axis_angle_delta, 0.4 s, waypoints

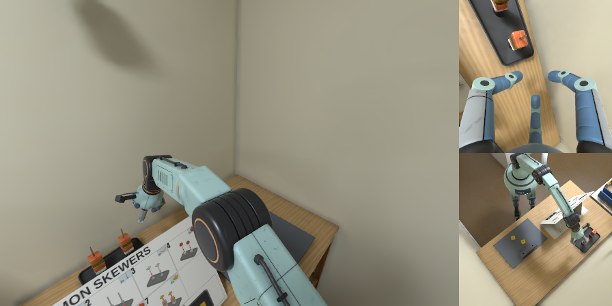R 687 370 195, 31 35 -88, 94 -22 24, 50, tips 0 -33 146, 28 17 146, -28 17 146. Base. Camera 58 190 738, 86 -19 -47, -21 -98 0

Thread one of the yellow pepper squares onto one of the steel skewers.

position: 2.8 -14.4 -1.8; rotation: -0.07 0.10 0.99 12.1; gripper: 4.9; thumb: 0.0 0.0 0.0; index: 0.0 -0.1 0.0; middle: 0.0 0.0 0.0
base: 0.0 0.0 0.0
